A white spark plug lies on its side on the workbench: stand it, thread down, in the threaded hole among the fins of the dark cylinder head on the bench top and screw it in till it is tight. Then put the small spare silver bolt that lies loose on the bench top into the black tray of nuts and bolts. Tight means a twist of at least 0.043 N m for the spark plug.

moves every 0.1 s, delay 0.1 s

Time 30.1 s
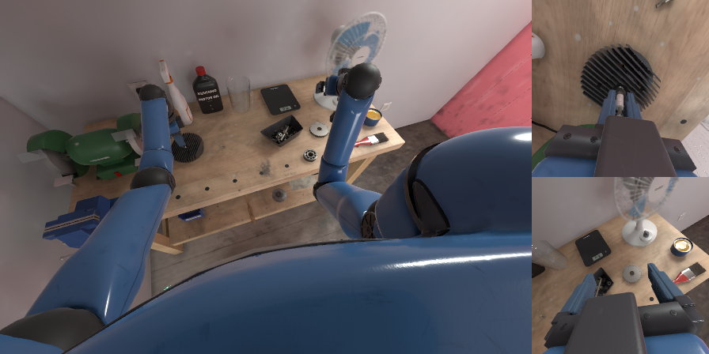C561 R556604395506564576600500492094e550637314 L406660383500600500542500409021e425609306

hold
hold
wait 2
L500499500500476500500
L500498500500452500500
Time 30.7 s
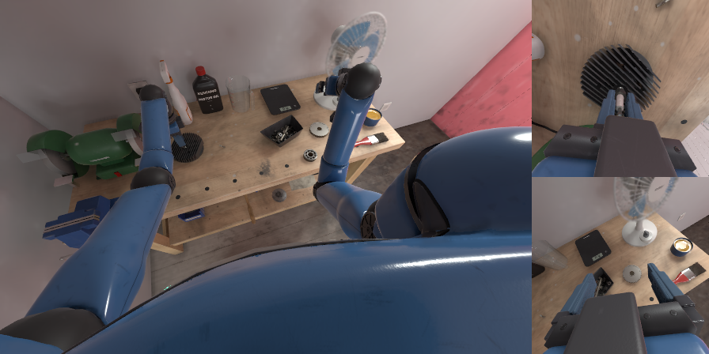C561 R556604395506564576600500492094e550637314 L406660383500600500542500409021e425609306

L500498500500444500500
L500499500500444500500
L500500499500443500500
L500500499500443500500
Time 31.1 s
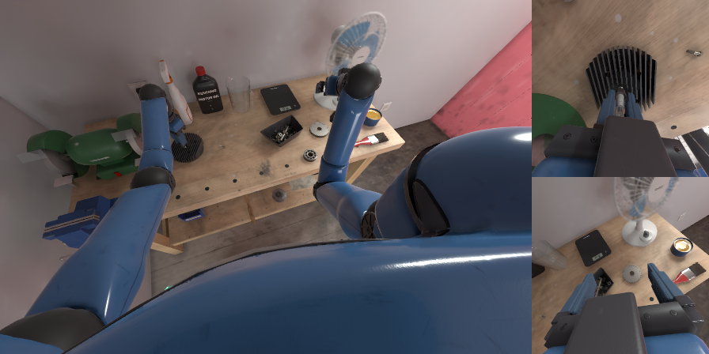C561 R556604394506564576600500492094e550637314 L406660383500600500594500465021e425609306

L500500500500444500500
L500500500500444500500
L500500500500443500500
L500499500500443500500
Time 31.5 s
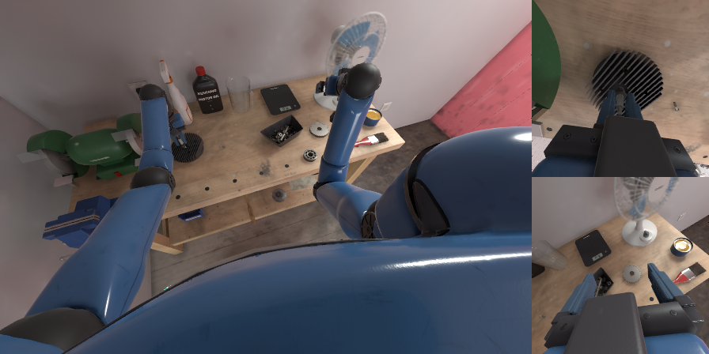C561 R556604395506564576600500492094e550637314 L406660383500600500588500548021e425609306

L500499500500443500500
L500500499500444500500
L500500500500444500500
L500499500500443500500
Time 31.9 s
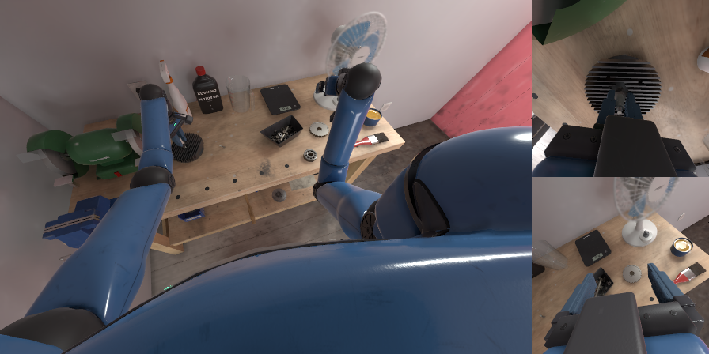C561 R556604394506564576600500492094e550637314 L406660383500600500521500598021e425608306

L500499500500443500500
L500500500500444500500
L500500500500444500500
L500499499500443501500
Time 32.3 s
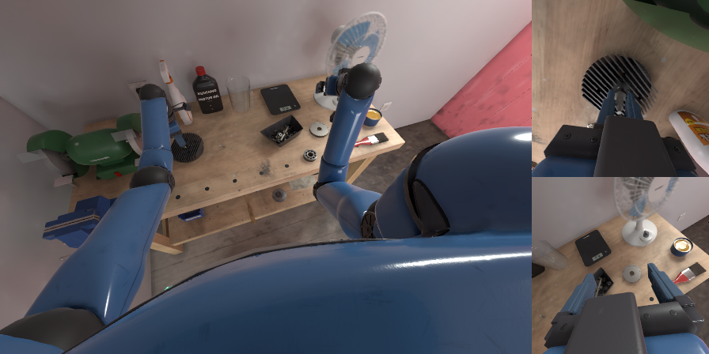C561 R556604394506564576600500492094e550637314 L406660383500600499439501580021e425608306

L500499499500443501500
L501500500500448500488
L500500500500468500500
L500499500500488500500
